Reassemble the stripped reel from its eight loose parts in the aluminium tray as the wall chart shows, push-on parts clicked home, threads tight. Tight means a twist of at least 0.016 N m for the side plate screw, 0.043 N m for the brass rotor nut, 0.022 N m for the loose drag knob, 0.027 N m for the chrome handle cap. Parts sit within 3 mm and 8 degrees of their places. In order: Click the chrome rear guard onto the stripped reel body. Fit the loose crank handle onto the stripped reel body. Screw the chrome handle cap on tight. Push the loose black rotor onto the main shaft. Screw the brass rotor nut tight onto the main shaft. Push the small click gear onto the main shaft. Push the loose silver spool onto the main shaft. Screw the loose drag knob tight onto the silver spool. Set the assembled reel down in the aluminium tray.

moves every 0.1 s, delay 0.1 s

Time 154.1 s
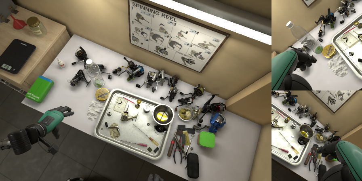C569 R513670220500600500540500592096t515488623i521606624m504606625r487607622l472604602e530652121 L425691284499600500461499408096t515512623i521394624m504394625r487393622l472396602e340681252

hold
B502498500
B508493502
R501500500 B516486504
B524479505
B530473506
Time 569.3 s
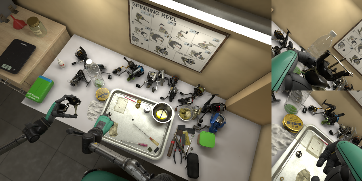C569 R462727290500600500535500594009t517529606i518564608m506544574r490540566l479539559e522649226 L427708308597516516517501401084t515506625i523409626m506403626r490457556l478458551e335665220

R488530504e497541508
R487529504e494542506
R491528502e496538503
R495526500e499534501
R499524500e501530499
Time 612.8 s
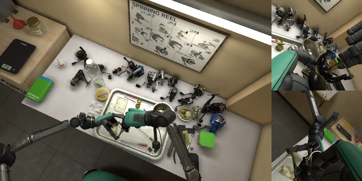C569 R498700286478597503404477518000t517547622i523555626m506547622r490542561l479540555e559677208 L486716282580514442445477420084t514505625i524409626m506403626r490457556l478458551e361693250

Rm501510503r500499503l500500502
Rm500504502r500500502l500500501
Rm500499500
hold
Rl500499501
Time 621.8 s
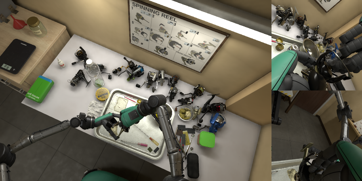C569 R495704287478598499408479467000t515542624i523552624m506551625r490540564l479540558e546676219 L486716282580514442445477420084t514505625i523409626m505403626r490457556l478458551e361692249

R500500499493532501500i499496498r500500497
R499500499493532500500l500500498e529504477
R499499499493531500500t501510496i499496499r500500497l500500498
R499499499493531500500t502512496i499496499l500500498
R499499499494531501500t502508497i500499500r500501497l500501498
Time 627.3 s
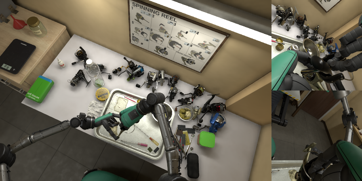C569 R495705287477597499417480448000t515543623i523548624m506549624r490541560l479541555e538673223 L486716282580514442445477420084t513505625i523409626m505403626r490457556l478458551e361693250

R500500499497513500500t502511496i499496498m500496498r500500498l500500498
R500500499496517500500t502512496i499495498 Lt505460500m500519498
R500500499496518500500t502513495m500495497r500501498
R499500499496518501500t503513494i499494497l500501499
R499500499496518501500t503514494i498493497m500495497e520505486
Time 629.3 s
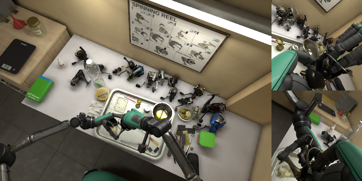C569 R495704287477597498423483561000t515545623i524550625m506548623r490542558l478541553e565675202 L486716282580514442446477419084t516505625i523409626m505403626r490457556l478458551e361693249

R500500499497518500500l500499502
R499500499497517499500t500503499
R499500500496517499500r500500501 Lt500460500
R499500500496517500500
R500500500496517500500
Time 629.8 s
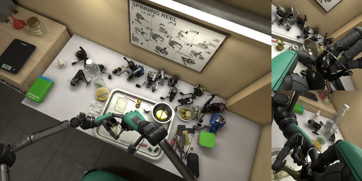C569 R495704287477597499445488582000t515545623i524549625m506547624r490541561l478540555e567671199 L486716282580514442446477419084t516505625i523409626m505403626r490457556l478458551e361692249

R500500500496517499500
R500500500496517499500
R500500500497518499500e499489502
R500500500497518499500 Lt499460500i500522500m501519499
R500500501496517500500
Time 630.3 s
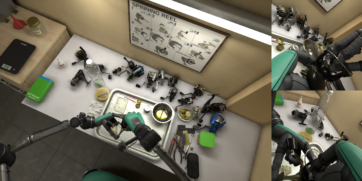C569 R495704286477597499472494596000t515545623i524549625m506547624r490541561l478540555e567666199 L486716282580514442446476419084t516505625i523409626m505403626r490457556l478458551e361693250

R500500501496517500500
R500500501496517499500
R500500500496517499500
R500500500496517499500 Lt499462500
R500500500496517499500
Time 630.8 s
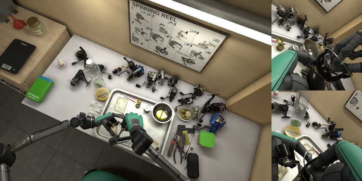C569 R495704286476597499500501600000t515544623i524549625m506547624r490541561l478540555e565664202 L486716282580514442446476419084t515504625i523408626m505402626r490457556l478458551e361693250

R501500501497512499500
R501500501e497495503
hold
hold
hold
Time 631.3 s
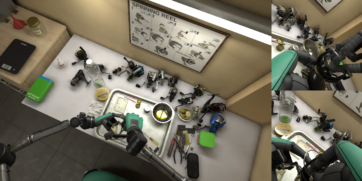C569 R495704286476597499514504599000t515544623i524549625m506547624r490541561l478540555e564662203 L486716282580514442446476419084t515504625i523408626m505402626r490457556l478458551e361692250

Rt500503499i499498499m500501500l501500501 Lt498462500
R500499502t500499500i499502500m500505501r500500502l501500502
Rt500493501i501508501m501509502r500499503l501499503
R501498502t500492501i500509500m501511502r500499503
R502494501t501493501m501510502r500499503l500500502
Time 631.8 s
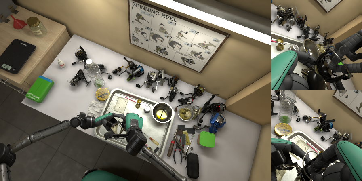C569 R495704287477597499514504599000t514539624i524553625m506551623r490541564l479539558e564662204 L486716282580514442446476419084t512504625i523408626m505402626r490457556l478458551e361693250

R503488501m500507502
R504485500m500502500l500500501
R503485500500499500500t501500500 Lt503461500
R503487500501494500500t500501500m500499500
R502490500502488500500m500499500
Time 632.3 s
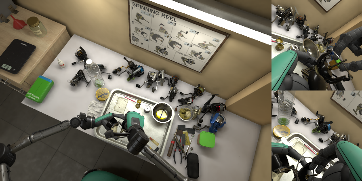C569 R496698287477597499513504599009t515534625i524558625m507559625r490540566l479539560e564660203 L486715282580514442445477420084t512504625i524409626m506402626r490457556l478458551e361693250

R503492500503485500500
R502492500504484501500 Lt504461500
R502492500504484501500
R502492499504484500500
R502493499503485500500e503501496
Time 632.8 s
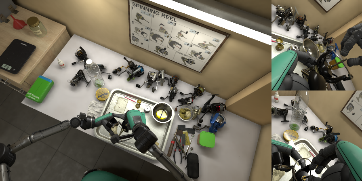C569 R497694287477597498486498599008t515535625i524558625m506559625r490540566l479539560e567662200 L486716282580514442445477420084t513505625i524409626m506402626r490457556l478458551e361693250

R502492500503485501500
R502492500504484501500
R502493500504485501500 Lt504461500i498522499
R501495500502490500500
hold
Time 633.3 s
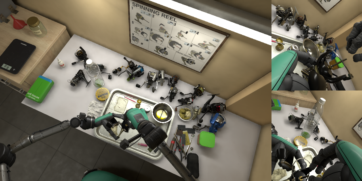C569 R498691287477597499461492592008t515535625i524558625m506559625r490540566l479539560e567664199 L486716282580514442445477420084t514505625i523409626m506402626r490457556l478458551e361693250

hold
hold
R500499499t500499500i500502501
Rt499489502i499514503m499493494
Rt500473502i497531503m499483475
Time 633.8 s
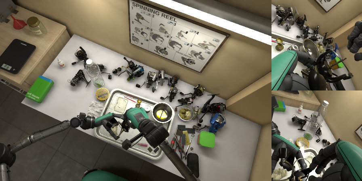C569 R498690287477597498460492591009t515534625i524560626m506558625r490540566l479539560e567664199 L486716282580514442445477420084t515505625i523409626m505402626r490457556l478458551e361693250

Rt500460499i494539499m499484459
Rt501464497i495533496m501494460
Ri494518495m501500477
hold
Rt500497499m500501496
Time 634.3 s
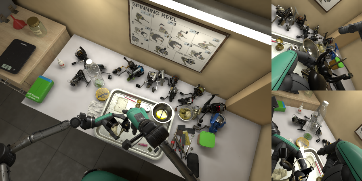C569 R498690287477597498460492591068t515490624i517603625m506542577r490540566l479539560e567664199 L486716282580514442445477420084t515505625i523409626m505402626r490457556l478458551e361693250

hold
Rt500505501i500498500
R500500499502494500500t500511501i500493500
R500500499503487500500t500516501i500489500
R500500500504482501500t500513500 Lt501461500
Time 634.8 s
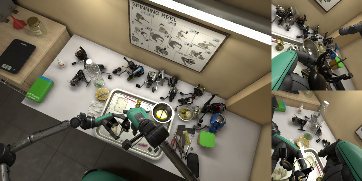C569 R498690287477597498455491589059t515496624i515596626m506544574r490540566l479539560e567665199 L486716282580514442445477420084t515505625i523409626m505402626r490457556l478458551e361693250

R499500500504481501500t500512500i500491500
R499500500505481501500t500513500i500488500
R500500499505481500500t500513500i500488500e496506505
R500500499505481500500t500511500i500489500
R500500499504481500500t500509500i500488500
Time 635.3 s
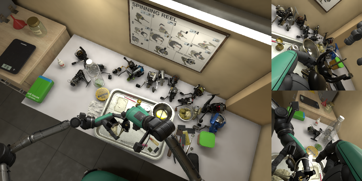C569 R498691287477597499429484569029t515516624i515579625m506544574r490540566l479539560e565669202 L486716282580514442445477420084t514505625i523409626m505402626r490457556l478458551e361692250

R500500499504481500500t500508500i500488500
R500500499504481500500t500509500i500487500
R500500499505480500500t500510500i500494500
R499500500505480501500t500504500i500495500
R500500500504481500500t500504500
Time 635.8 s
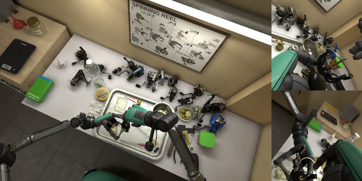C569 R498691287477597499411479540008t515530625i516563626m506543574r490540566l479539560e560673207 L486716282580514442445477420084t514505625i523409626m505402626r490457556l478458551e361692250

R500500499504482500500t500502499i500494499
R500499499504484500500t500501500i500499500e490497510
R500500500503487500500t500501500
R500499500502489500500i500502500
R499501499502490500500
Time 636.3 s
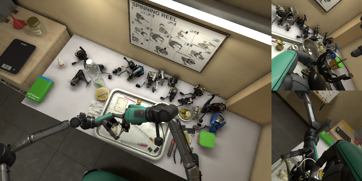C569 R498691287477597499403477512005t515532624i516560626m506544574r490540566l479539560e555672212 L486716282580514442445477420084t514505625i523409626m505402626r490457556l478458551e361692250

R500500499502490500500
R500500500502489500500
R500499500502489500500
R499500499503490499500
R499500499503490499500
